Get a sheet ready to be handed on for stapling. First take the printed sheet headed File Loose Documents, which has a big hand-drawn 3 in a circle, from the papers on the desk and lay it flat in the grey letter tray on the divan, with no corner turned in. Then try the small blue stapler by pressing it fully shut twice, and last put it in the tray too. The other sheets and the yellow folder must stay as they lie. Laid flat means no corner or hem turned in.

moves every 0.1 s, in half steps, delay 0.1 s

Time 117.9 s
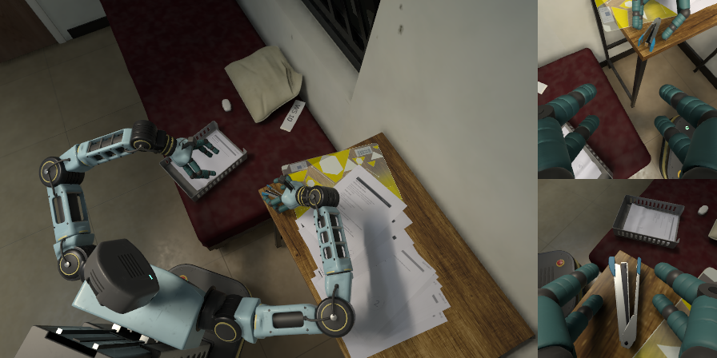C566 R494756353442574534551500586052t519465631i519534631m481535631r481466631e531721258 L444734370571571495493500400060t519538631i519462631m481462631r481537631e334721358

R486498507478500461500i500499500m500499500r500501500
R488500505477500459500i500501500
R491502505477500459500i500501500
R489504504478500461500
R489504504480500462500
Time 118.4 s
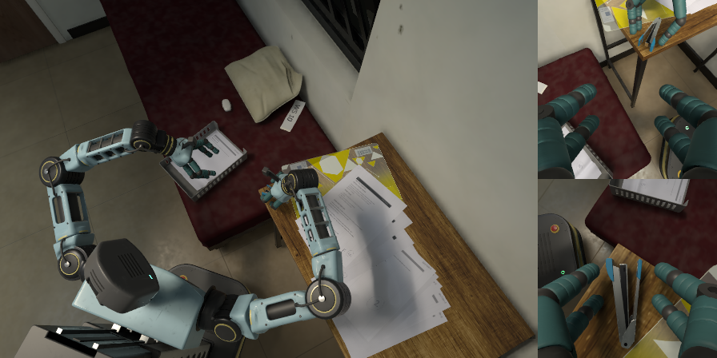C566 R492757354466592520550500586052t519466631i519534631m481534631r481466631e524709268 L444734370571571495493500400060t519538631i519462631m481462631r481537631e334721358

R492506504481500463500
R493506502483500467500
R493504502485500472500
R494504500487500478500r500499500
R497502500493500486500
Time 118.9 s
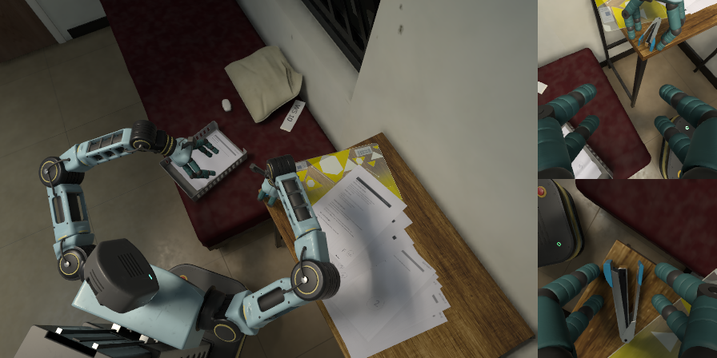C566 R491758355486599508550500586053t519466631i519534631m481534631r481466631e518701275 L443734370571571495493500400060t519538631i519462631m481462631r481537631e334721358

hold
R498500499
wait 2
Rt500511500i500489500m500489500r500511500
Rt500512500i500488500m500488500r500512500
Rt500511500i500488500m500489500r500512500
